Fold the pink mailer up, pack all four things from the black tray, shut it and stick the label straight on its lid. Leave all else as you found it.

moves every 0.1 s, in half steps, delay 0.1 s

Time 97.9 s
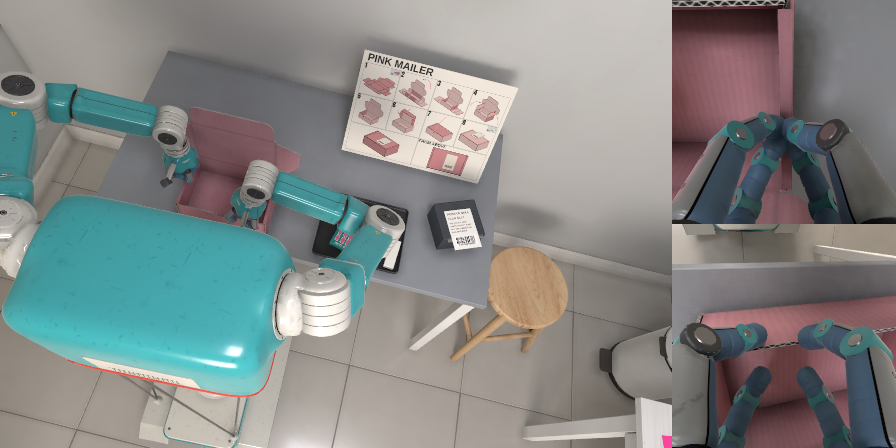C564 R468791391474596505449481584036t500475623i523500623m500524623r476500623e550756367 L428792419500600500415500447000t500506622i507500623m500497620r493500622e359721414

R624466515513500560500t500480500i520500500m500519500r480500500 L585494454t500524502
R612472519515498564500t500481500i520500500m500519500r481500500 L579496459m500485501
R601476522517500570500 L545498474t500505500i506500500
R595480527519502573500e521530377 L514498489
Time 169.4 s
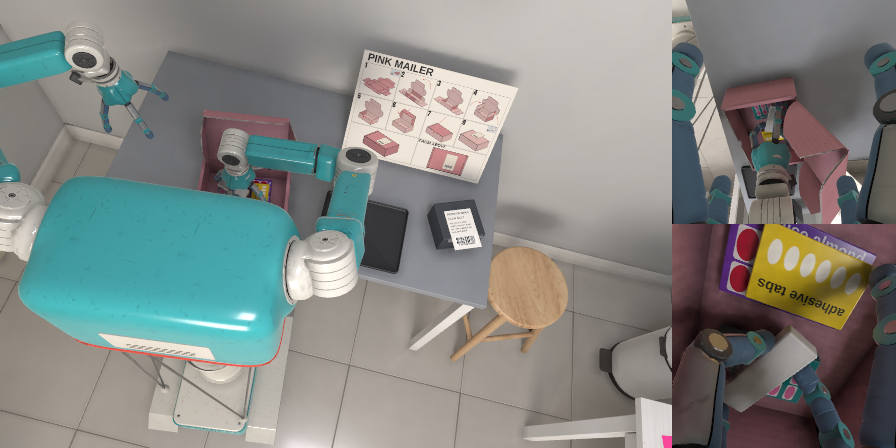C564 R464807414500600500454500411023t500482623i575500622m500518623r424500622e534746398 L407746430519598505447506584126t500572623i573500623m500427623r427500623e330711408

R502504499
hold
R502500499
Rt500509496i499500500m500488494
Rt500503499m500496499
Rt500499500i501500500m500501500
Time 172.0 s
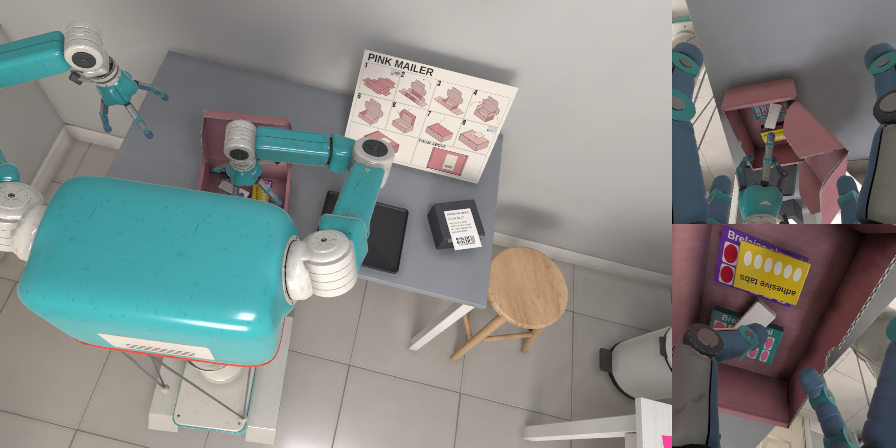C564 R472786405500600501454501411036t500476623i595500609m500525623r408500612e544738398 L407746430519598505447506584126t500572623i573500623m500427623r427500623e330711408

R598486464
R604486479
R606488485
R606488485
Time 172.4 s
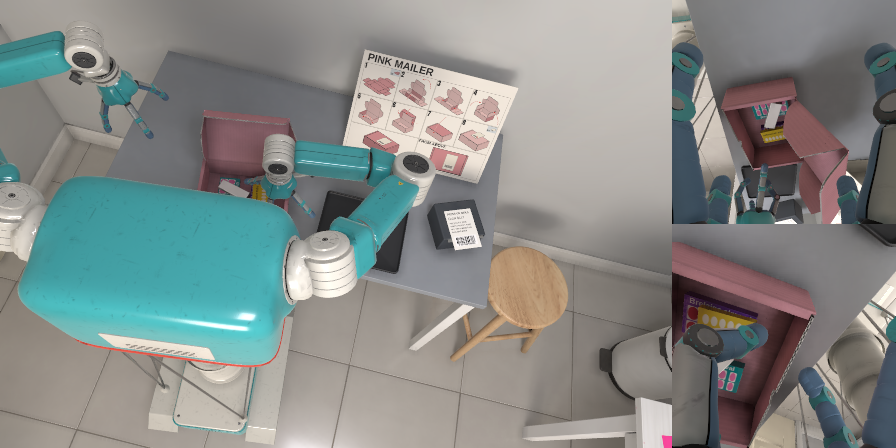C564 R493784397500600501454501411036t500476623i595500609m500525623r408500612e565733387 L407746430519598505447506584126t500572623i573500623m500427623r427500623e330711408

R606488485
R600488487
R561492492
R519496496
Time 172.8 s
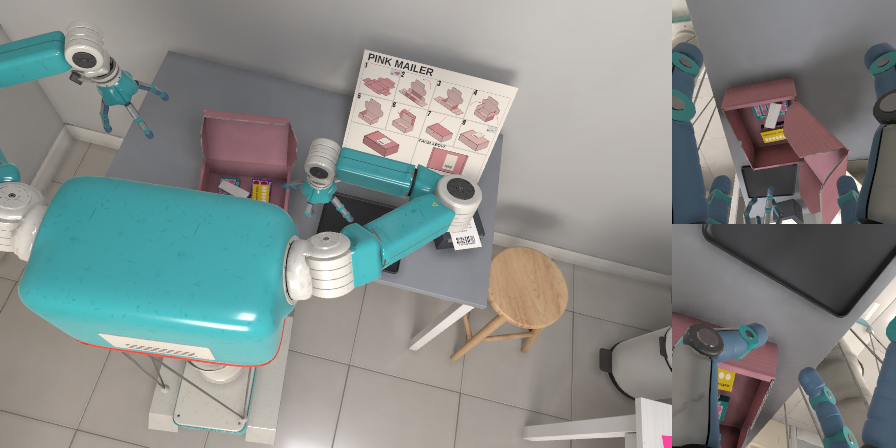C564 R518782394500600501454500411036t500476623i595500609m500525623r408500612e585722366 L407746430519598505447506584126t500572623i573500623m500427623r427500623e330711408

hold
hold
Rt500499500r497500497
Rt500493502i498500502m500507502r499500500
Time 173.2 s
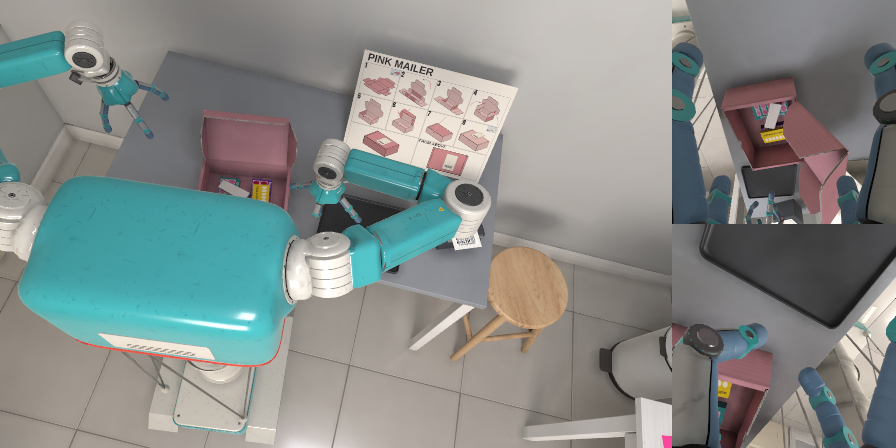C564 R519782394500600500454500411036t500476623i595500609m500525623r408500612e585722365 L407746430519598505447506584126t500572623i573500623m500427623r427500623e330711408

Rt500477505i490500507m500522504r507500505
Rt500465503i482500511m500538502r515500509
Rt500461498i480500512m500541498r518500510
hold
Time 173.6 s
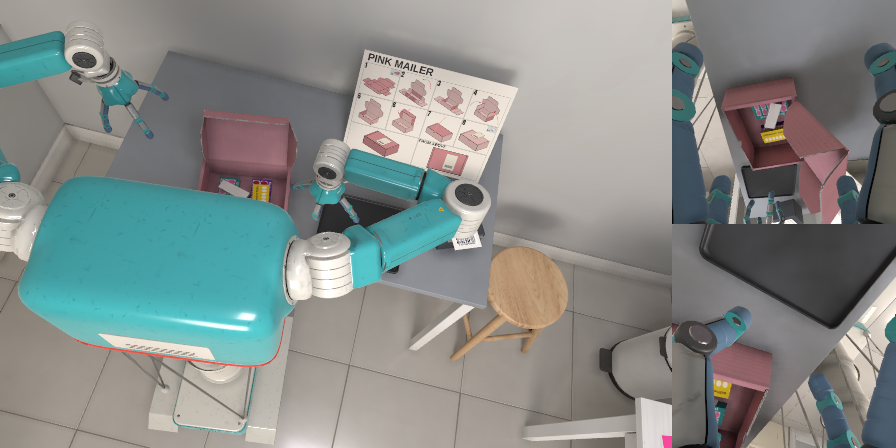C564 R519782394500600500454500411075t500455628i587500616m500543627r414500616e585722366 L407746430519598505447506584126t500572623i573500623m500427623r427500623e330711408

Rt500485496i492500504
hold
hold
R500498500494530505500t500504499i496500500m500497499r505500500
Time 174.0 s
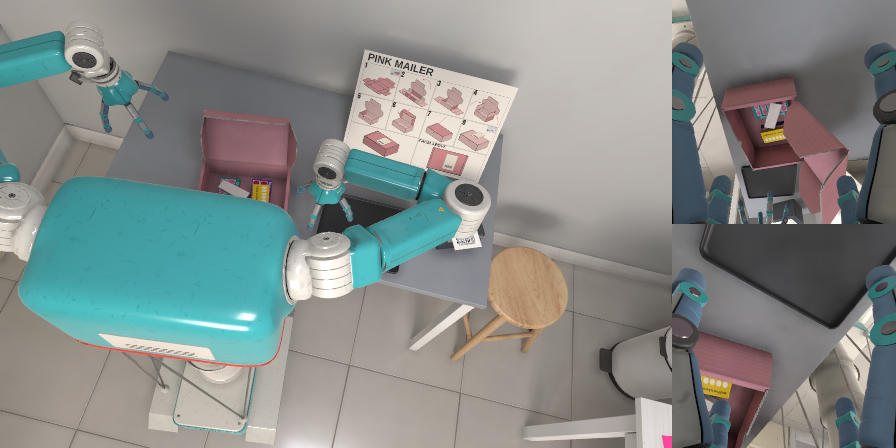C564 R519782394500600500454500411126t500428624i573500623m500572624r426500623e585722366 L407746430519598505447506584126t500572623i573500623m500427623r427500623e330711408

R503498500489560508500t500512500i488500500m500489499r513500500
R503498500487572510500t500512500
R502498499487572510500t500510500i490500500m500490500r511500500
R500498497490572510500t500506500i490500500m500489500r511500500
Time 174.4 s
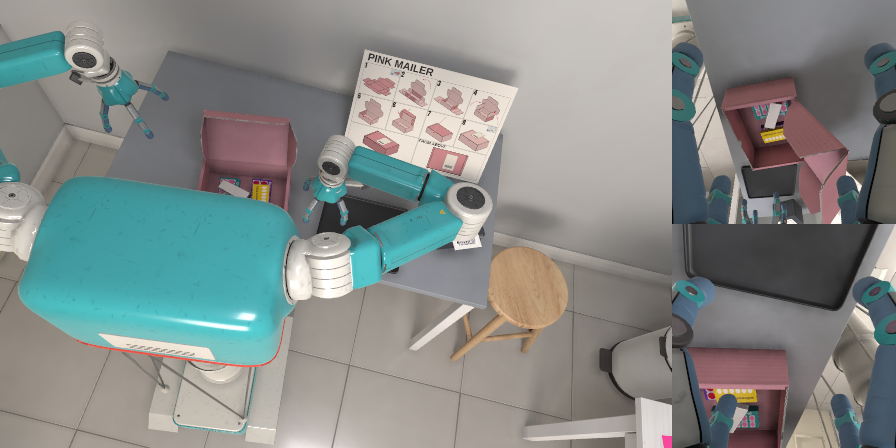C564 R519782394494600495426492433112t500437624i563500624m500563623r438500623e586722364 L407746430519598505447506584126t500572623i573500623m500427623r427500623e330711408

R502498499490570510500t500505500i489500500m500488500r512500500
R502498499487570510500t500505500i490500500m500489500r511500500
R502496499487572510500t500506500i490500500m500489500r511500500
R502498499488572511500t500507500i489500500m500488500r512500500
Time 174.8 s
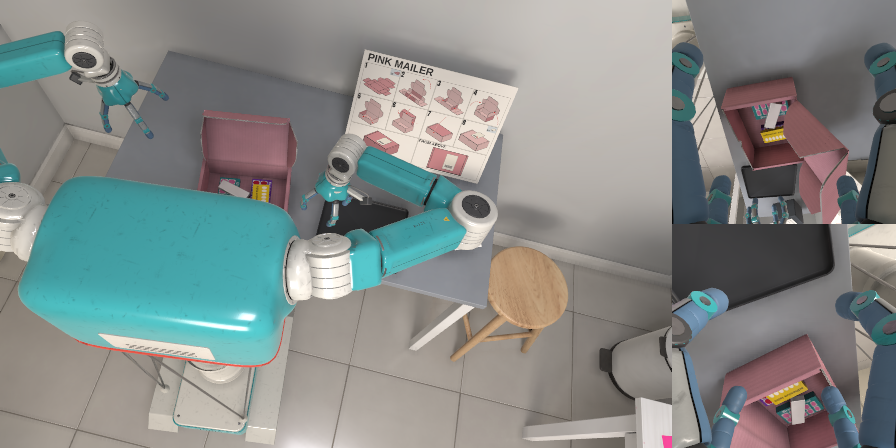C564 R519782394483598492403482482092t500445624i551500624m500550623r450500623e588722359 L407746430519598505447506584126t500572623i573500623m500427623r427500623e330711408

R502498499490570510500t500508500i489500500m500488500r512500500
R500498497487570510500t500508500i488500500m500488500r512500500
R500498497487570510500t500508500i488500500m500488500r511500500
R500498497490572510500t500509500i493500500m500495500r506500500
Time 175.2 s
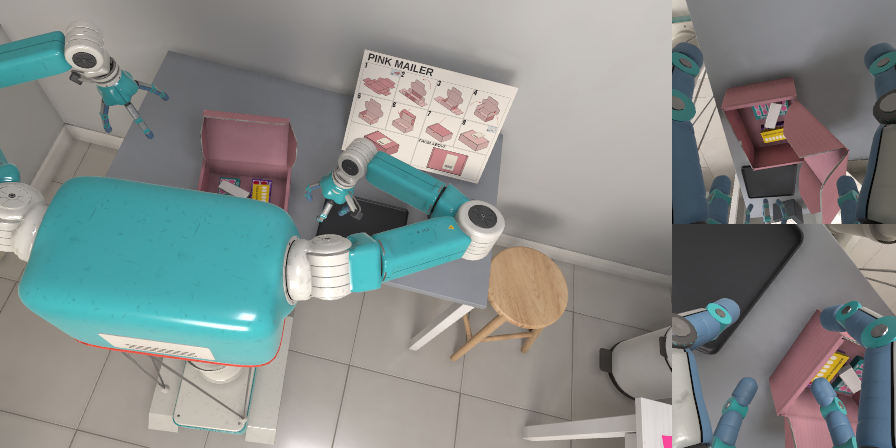C564 R519782394471596495413476543067t500455624i538500624m500536623r465500623e591721352 L407746430519598505447506584126t500572623i573500623m500427623r427500623e330711408

R500498497490566510500t500512500i494500500m500495500r505500500
R502498499493540508500t500512500i496500500
R502498499497514502500t500508498i486500496m500487496r513500496 L507498500
Rt500504500i498500500m500499500r501500500 L546498505498496504500
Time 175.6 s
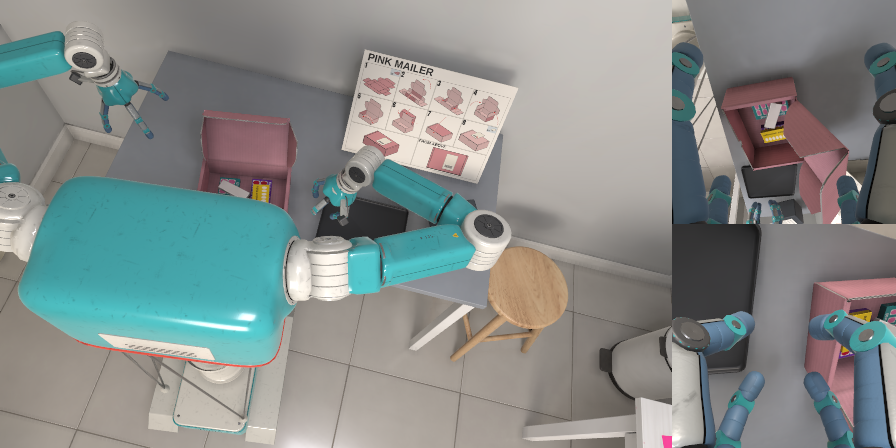C564 R519782394465594501436475573050t500467624i531500624m500530623r470500623e592720348 L407746430519598505447506584126t500572623i573500623m500427623r427500623e330711408

Rt500502500i501500500m500501500 L589498509497492510500
L610500510497492510500
L613500511497492510500
Ri501500500r499500500 L609498509497490510500
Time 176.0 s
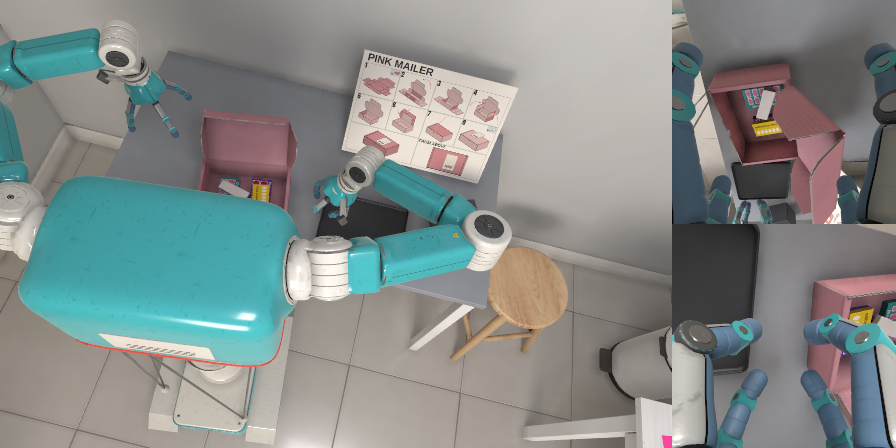C564 R519782394466594501437476574043t500471623i528500623m500528623r472500623e592720348 L423746433514599504443505582126t500572623i573500623m500427623r427500623e347711418

R493500500501500504500 L610498510497490510500
R467518512502500523500 L612500509497492510500
R436538525504500545500 L612500509497492510500
R424548529503500555500 L610500510499492508500
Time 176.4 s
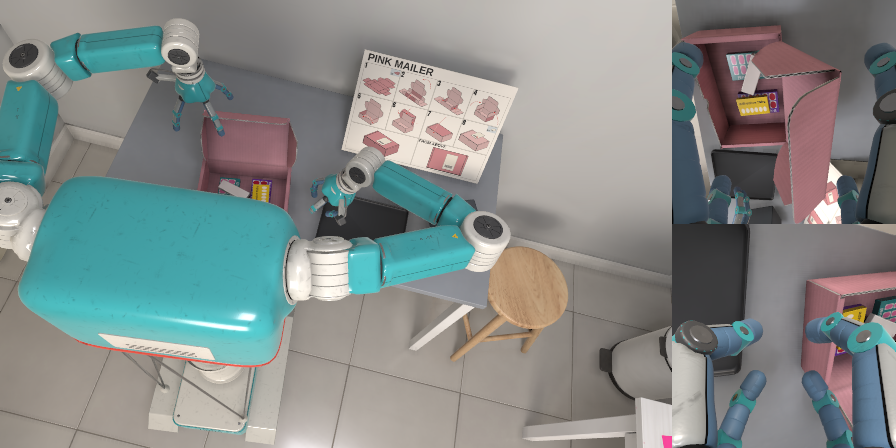C564 R516783396459591502439471574044t500471623i529500623m500528623r472500623e592723348 L447746435506600501437503578126t500572623i573500623m500427623r427500623e375708424

R429546528504500552500 L602500509499492508500
R456526518502500533500 L562500503
R484506505
R496498498501500502500
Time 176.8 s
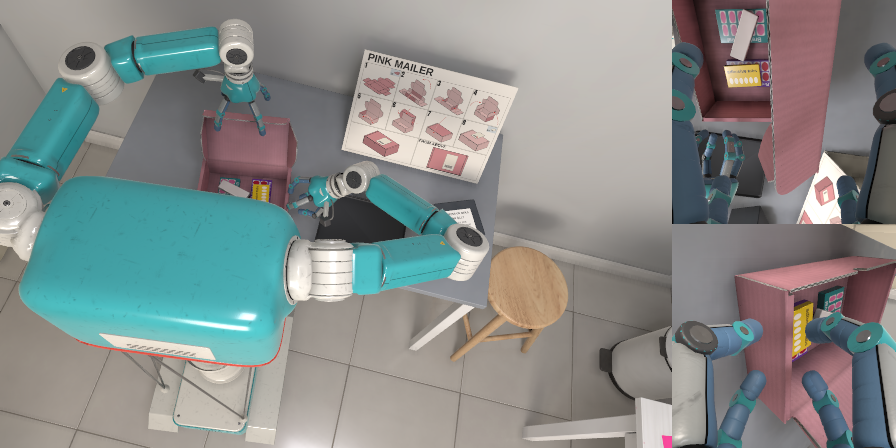C564 R501792401430571503453451573044t500471623i529500623m500529623r472500623e588739349 L467747438499600500433500574126t500572623i573500623m500427623r427500623e398706421

R499498498
hold
hold
hold
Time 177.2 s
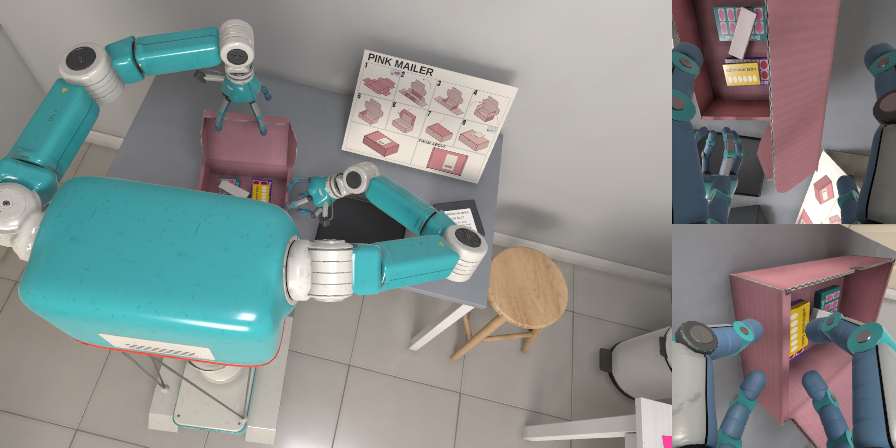C564 R501792401429571503454450573044t500471623i529500623m500529623r472500623e587740349 L467747438500600500433500574126t500572623i573500623m500427623r427500623e398706421

R500496497 L500496500
R500496497 L500496500
hold
hold
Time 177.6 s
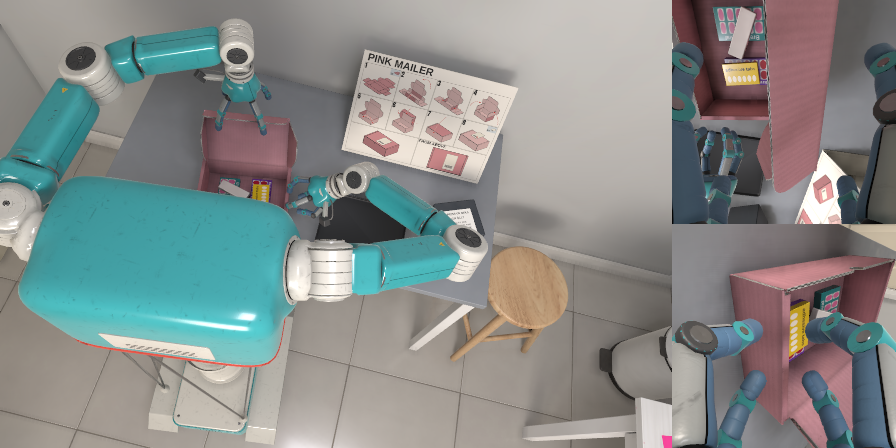C564 R501792401429571503454450573044t500471623i529500623m500529623r472500623e588739348 L467747438500600500433500574126t500572623i573500623m500427623r427500623e398706421

R533484498501500514500t500492500i508500500m500508500r492500500 L452494476
R566470498502500529500t500484500i516500500m500516500r484500500 L406492451e394500519
R574462502499502536500 L386492441e381482514
R566456511496502538500 L386492441e384480502
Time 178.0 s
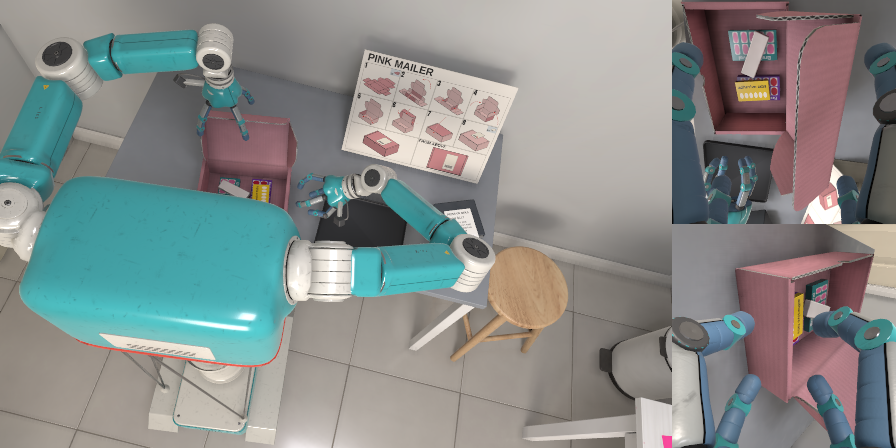C564 R509788401420560504461444573063t500461624i538500623m500538623r463500623e590738342 L454746431501600501433500574126t500572623i573500623m500427623r427500623e387706423

R554448529490502543500 L389492441
R535444544481504544500 L390500443
R520450557478504541500 L405522446
R508464564478504534500 L426548448
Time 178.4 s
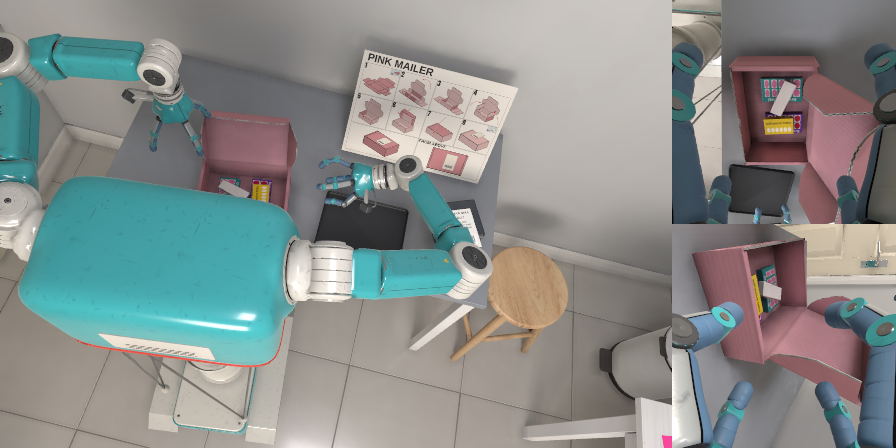C564 R520776409406533501481443580075t500456623i544500623m500544623r456500623e589741339 L431746419501600501433500574126t500572623i573500623m500427623r427500623e362704422

R495482574479504526500 L455580456
R485494581480506523500e453548570 L475604466
R482500583480506520500e443552570 L491616482
R479500578480506517500e440542567 L501618494
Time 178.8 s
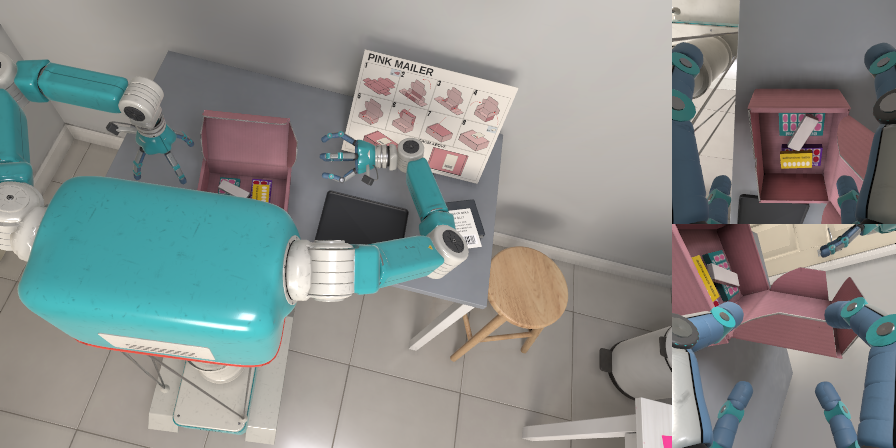C564 R518773426401513501495454589075t500456623i544500623m500544623r456500623e581750353 L422766410500600500433500574126t500572623i573500623m500427623r427500623e351714419

R457500552488504511500 L511618504
R439498525494502505500 L514612509
R456498508498502501500 L509584506
R478498501 L503550500
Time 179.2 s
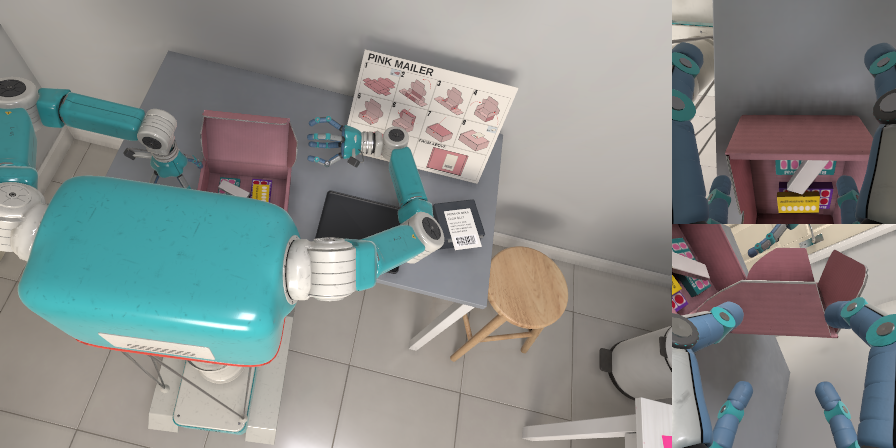C564 R508773436400506502500462592075t500456623i544500623m500544623r456500623e570758364 L424793412500600499433500575126t500572623i573500623m500427623r427500623e353732417

R468496497 L500520497
R442496499 L499504498
R429500505
R432502513t500501500i499500500m500499500r501500500e477510522
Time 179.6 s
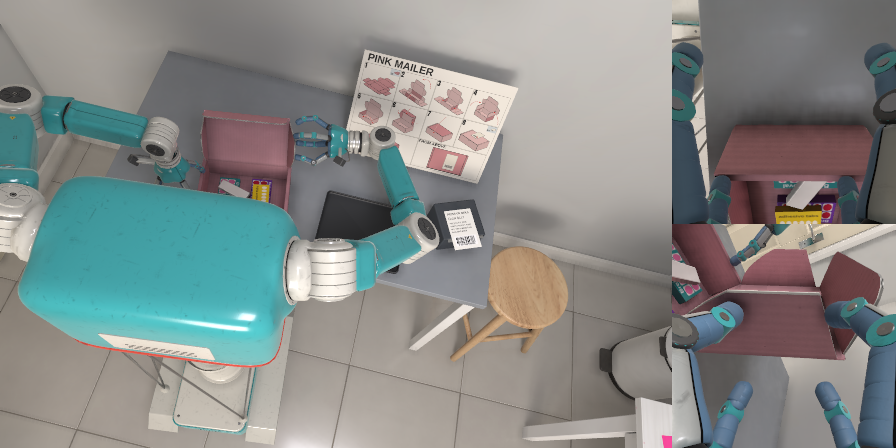C564 R499773436400506502500462592075t500456623i544500623m500544623r456500623e568759365 L424796412501600500433500575126t500572623i573500623m500427623r427500622e353734416

R456502511t500507499i489500499m500490499r510500499 Lr501500501
R480502503i489500499 Lm500501500
R492504499t500507499i489500499m500491499r509500499
R494504499t500507499i489500499m500492499r508500499 Lr501500501
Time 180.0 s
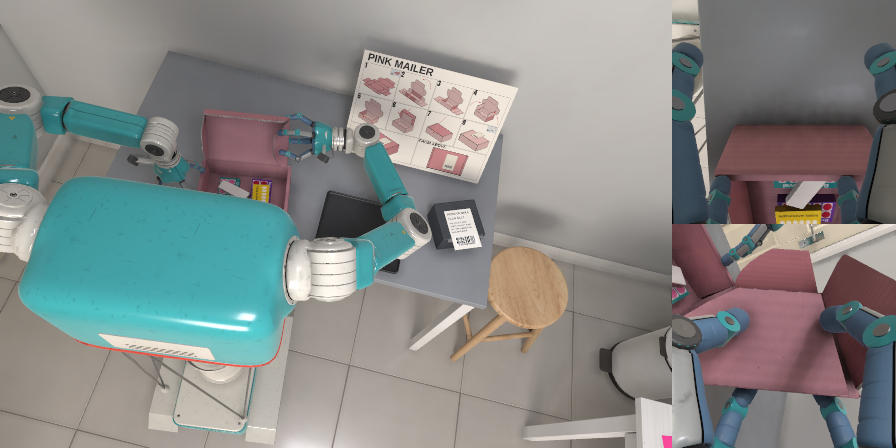C564 R491774438400506502500462592062t500461622i539500623m500537622r464500622e565761368 L424796412501600500433501575126t500572623i573500623m500427623r427500623e352734416

R493504500i491500499
R493504500t500506500i491500499m500493500r507500499
R493504500t500507499i490500498m500491499r508500498 Lm500501501
R493502500t500507499i489500498m500490498r509500498
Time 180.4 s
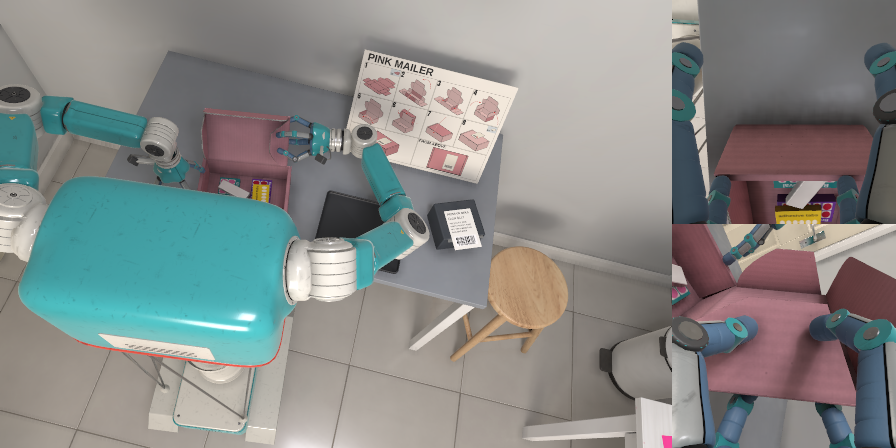C564 R490775438400506502500462592048t500468622i531500622m500530622r471500622e564762368 L424796412501600500433500575126t500572623i573500623m500427623r427500623e352734416

R491502502m500492498 Lr502500501
R492502503t500499502i504500502m500504502r496500503
R494502502t500500501i498500500m500498501r500500501 L499500498500498503500
R494502499t500501500i497500499m500497500r502500500 Lm500502500
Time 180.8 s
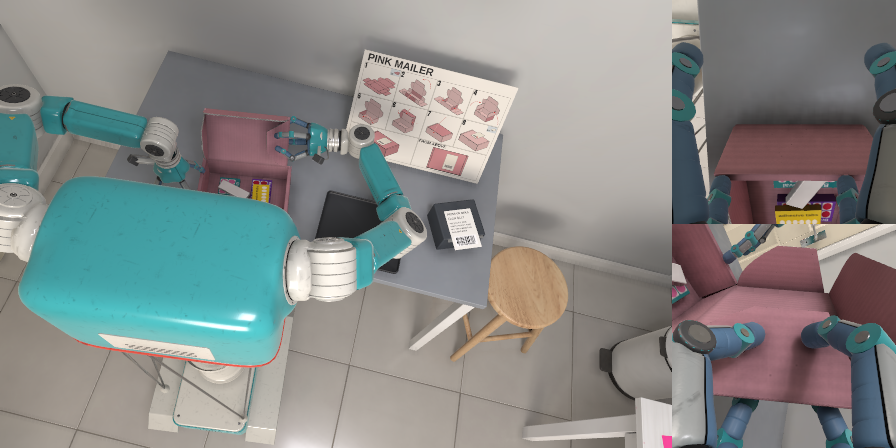C564 R488776439400506502500462592040t500473622i526500622m500526622r475500622e562762369 L424796412501600500433500574126t500572623i573500623m500427623r427500623e352734416

R496502501
R497504500t500504499i492500498m500493498r506500498 Lr502500500
R497504500t500505499i492500498m500492498r506500499
R497504500t500505499i491500498m500492497r506500498 Lm500501501
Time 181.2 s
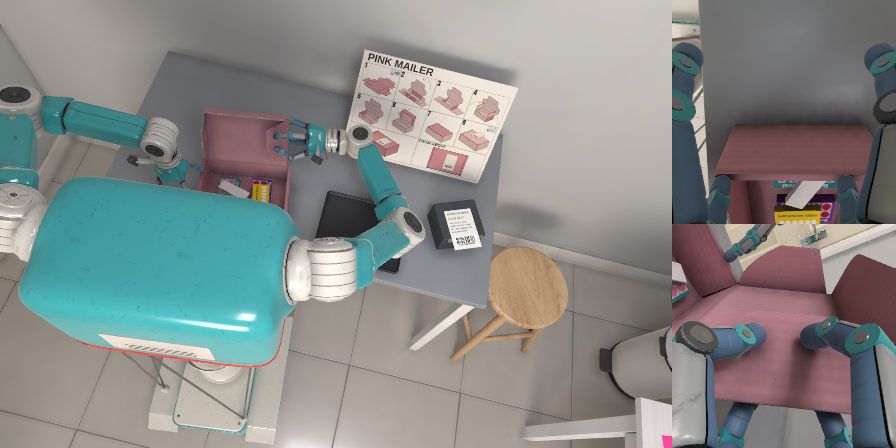C564 R488777439400506503500462592032t500476621i522500621m500522621r480500620e561763369 L424796412501600501433500574126t500572623i573500623m500427623r427500623e352734416

R497502500t500506499i491500498m500491497r507500498
R497502500t500506499i490500497m500490497r508500498
R496502501t500506498i490500496m500490496r508500497
R496502501t500506498i489500496m500490496r509500497 Lr502500501
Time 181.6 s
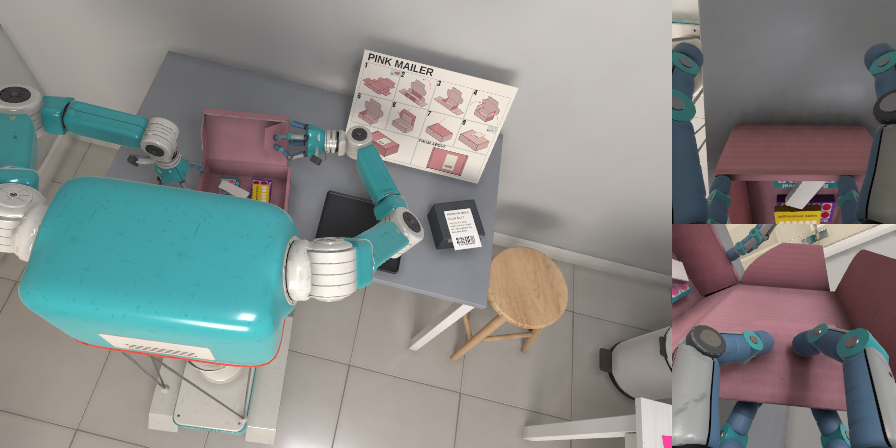C564 R487778439400506503500462592018t500483620i515500620m500514619r487500619e561763370 L424796412501600500433500574126t500572623i573500623m500427623r427500623e352734416

R497502500t500506498i489500496m500490496r509500497 Lm500502501
R497502500t500506498i489500496m500491497r509500497
R496502498t500506498i488500494m500490496r509500496
Rt500506497i486500492m500488494r510500494
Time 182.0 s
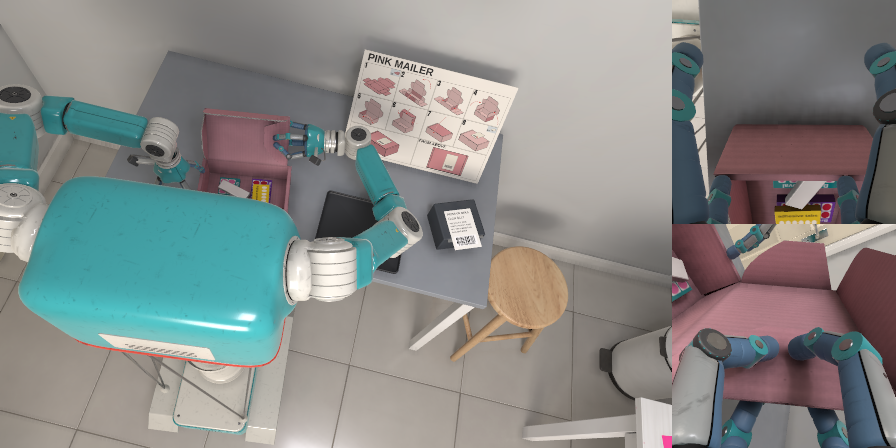C564 R487779440400506503500461592012t500486619i513500620m500512619r490500619e560764370 L424796412501600500433500574126t500572623i573500623m500427623r427500623e352734416

Rt500506497i485500492m500487493r511500494
Rt500507497i484500491m500486492r512500493
Rt500508496i483500490m500485491r513500492
Rt500506497i486500492m500488493r510500494
R498498497t500502499i495500498m500496498r504500498
Rt500499500i501500500m500501500r499500500 Lr502500501
R499496496t500497500i502500500m500502500r498500500
R500494497t500496500i504500500m500503500r497500500 Lm500502500
R502494499t500496500i505500500m500504500r496500500 Lr502500501
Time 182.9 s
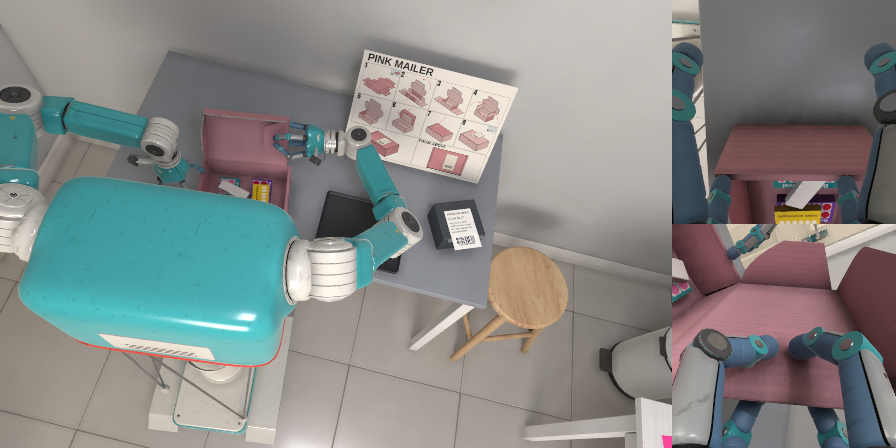C564 R487778439400506502500462592015t500485620i515500620m500513619r488500619e561764369 L424796412501600500433500574126t500572623i573500623m500427623r427500623e352734416

R503494498t500484502i517500502m500518503r481500503 Lr502500501
Rt500471502i529500502m500532503r467500503 Lr502500501
R503496498t500464501i536500501m500532502r467500503 Lr502500502
R504494499t500479501i532500499m500519501r480500502
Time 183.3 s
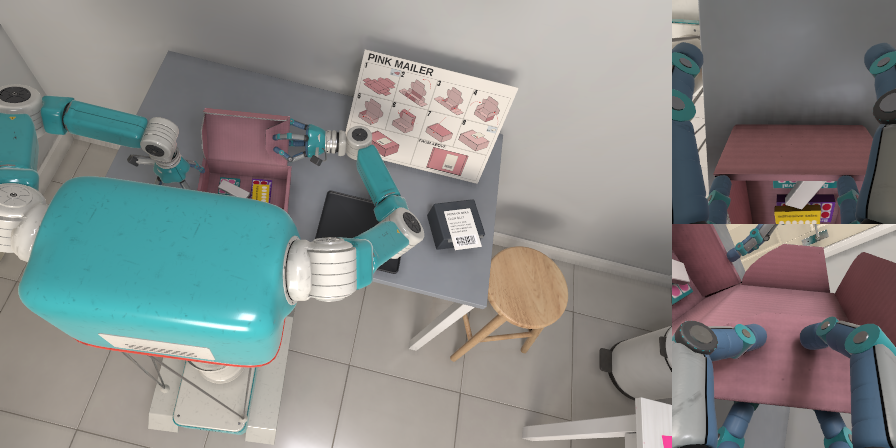C564 R487778439400506503500462592044t500470622i529500622m500527622r473500621e561763369 L424796412501600500433500574126t500572623i573500623m500427623r427500623e352734416

R509494498t500496500i523500497m500507500r493500500
R534494495t500505501r499500500 Lm500501501r503500501
R563494491t500511500i484500501m500486499r514500498
R579494489t500521497i460500497m500470493r530500493e532480483
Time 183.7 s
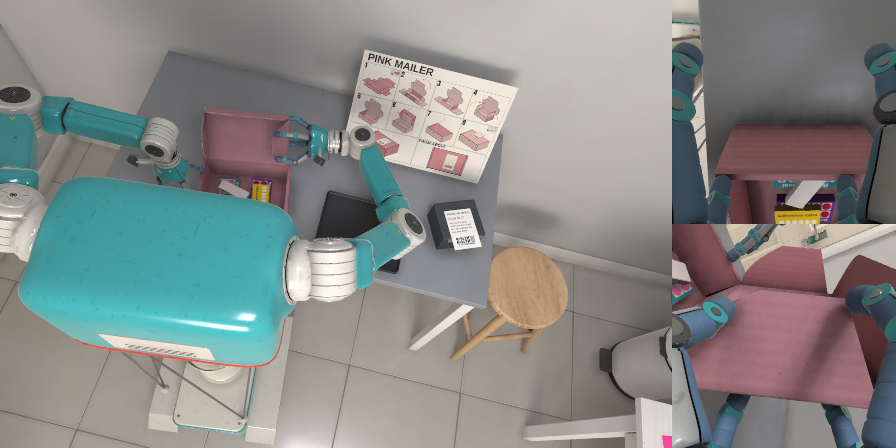C564 R491777438400506503500461592081t500451623i560500620m500546623r454500623e563763368 L424796412501600501433500574126t500572623i573500623m500427623r427500624e352734416

R574492489t500528493i449500490m500462487r538500487
R545494494t500494501i500500502m500511502r488500502
Ri518500504 Lr503500500
hold
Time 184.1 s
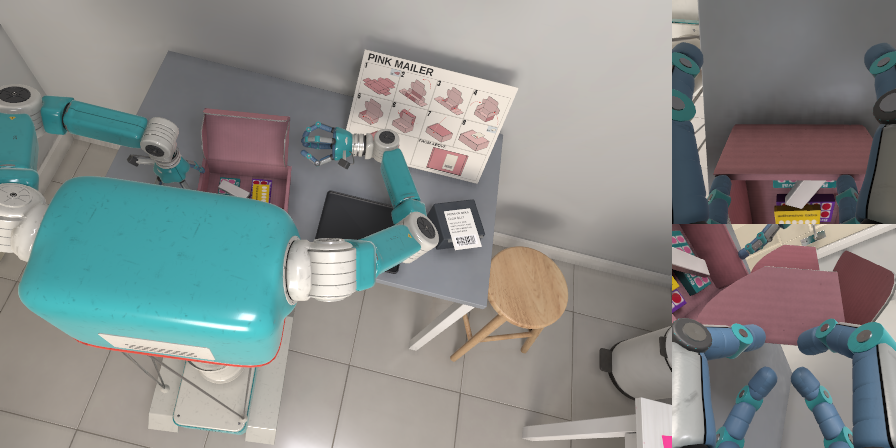C564 R506776437400506503500461592044t500467621i527500621m500525620r475500620e568759365 L424796412501600501433500574126t500572623i573500623m500427623r427500624e352734416

Rr487500501
Lm500502501r502500501
R508498484504498492500t500508500i490500500m500490500r510500500 L496484498
R528498454516492475500t500512500i488500500m500488500r512500500 L491454494
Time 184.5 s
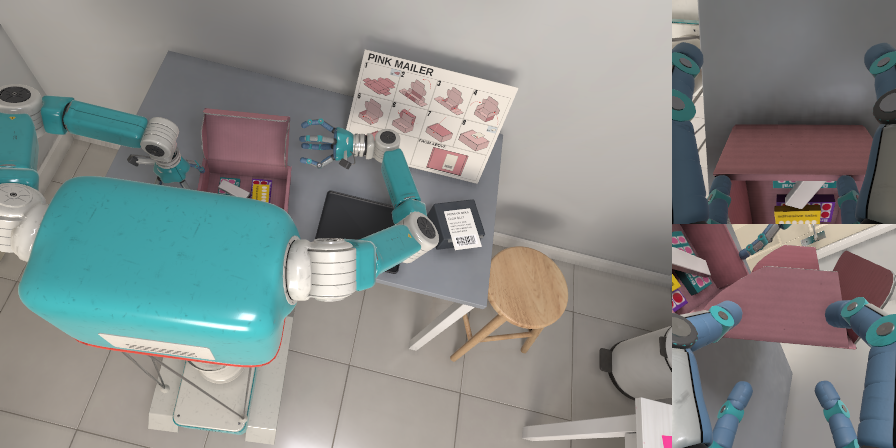C564 R505777436400507502500461592076t500455623i545500623m500544624r455500623e569759364 L424795412501600500433500574126t500572623i573500623m500427623r427500623e352733416

R545498429524488462500t500512500i488500500m500488500r512500500 L490420493m500501500r501500500
R549498421526488458500t500510500i494500500r506500500 L491394492m500499499r499500499
R531506422523490458500i494500500m500494500r506500500 L492382493
R500522423522492456500t500503499i495500499m500494498r505500499 L494378495
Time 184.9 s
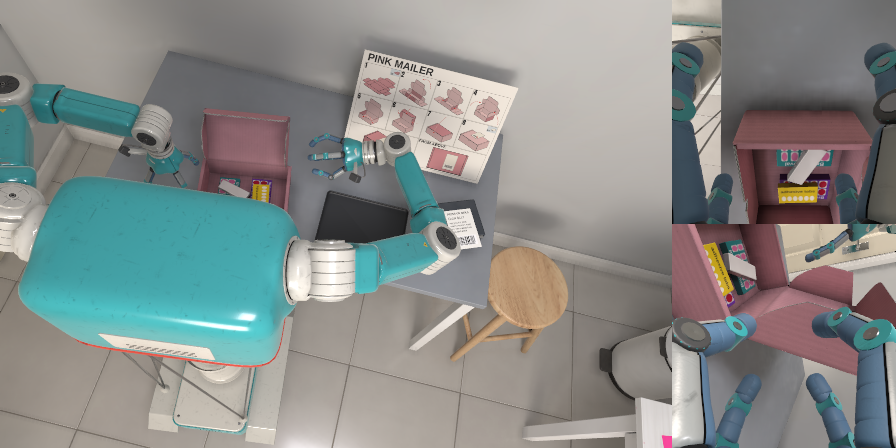C564 R513777424405530499483450585052t500467623i534500623m500533624r467500624e580752355 L422781411500600500433500574126t500572623i573500623m500429624r429500623e351725418

R474534425520494457500t500512496i481500494m500481493r519500494e536456451 L500382503m500499500r499500500
R465536426520496457500t500501500i498500500m500499500r502500500 L512386523
R455536436515496464500 L533404540
R439538455507498472500 L556432548
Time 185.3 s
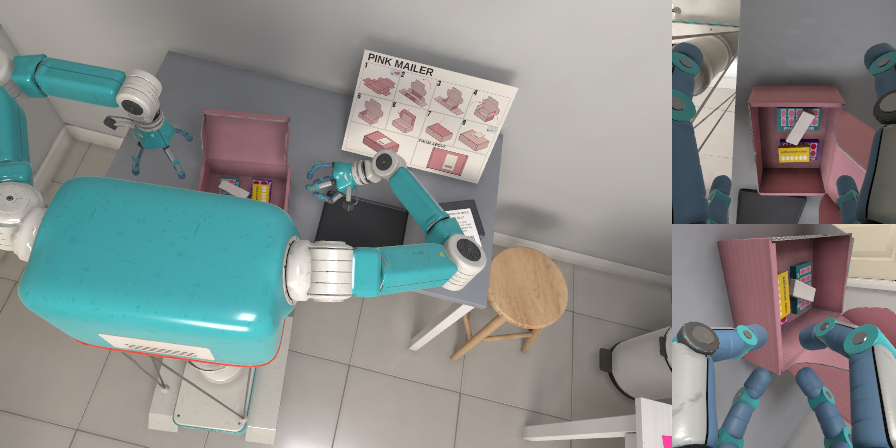C564 R511785407420560502462446575031t500476621i522500621m500521620r478500621e588742344 L423755412500600500432500574126t500572623i573500623m500427623r427500623e352710419

R442530476501500482500 L575462551
R468512491 L592486553500502500500
R492502496m500501500 L604500552
L608506551e606496505
